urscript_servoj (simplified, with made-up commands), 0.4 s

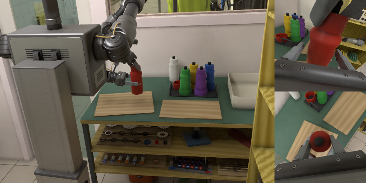R joints 120 6 -130 132 -73 -12 66, 475 -219 272, 41 -33 -85, -63 -78 0, 57. L joints 63 6 -107 85 12 -1 -115, 479 -223 188, 14 -98 -17, -99 -14 0, 95. Torso joints 925. Base. Camera -1033 -645 830, 88 25 -41, 24 -97 -7
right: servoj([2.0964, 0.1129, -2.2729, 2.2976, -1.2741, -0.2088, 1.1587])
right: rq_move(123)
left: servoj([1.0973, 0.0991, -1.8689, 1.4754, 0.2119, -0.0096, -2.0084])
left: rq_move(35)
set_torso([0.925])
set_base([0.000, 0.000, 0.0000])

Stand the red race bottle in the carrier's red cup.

right: servoj([2.0976, 0.1124, -2.2721, 2.2940, -1.2747, -0.2066, 1.1556])
right: rq_move(146)
left: servoj([1.1132, 0.2193, -1.8788, 1.6146, 0.2209, -0.0238, -2.0328])
set_base([0.000, 0.000, 0.0005])
